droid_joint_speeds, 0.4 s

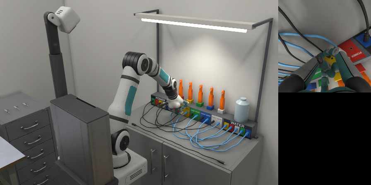R joints -13 27 101 -8 28 16, 686 132 43, 41 3 -91, 91 6 41, 39, tips 0 28 100, 6 -2 142, 16 22 108, -16 22 108, -6 -3 142. Torso joints 528. Base. Camera -586 -856 875, 63 67 -39, 72 -70 -3

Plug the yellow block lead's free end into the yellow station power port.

[0.00, 0.03, -0.08, 0.03, 0.12, -0.03, 0.75, 0.000, 0.000, 0.000, 0.000, 0.000, 0.000, 0.000, 0.000, 0.000, 0.000, 0.000, 0.000, 0.000, 0.000, 0.000, 0.000, 0.000, 0.000, 0.000]
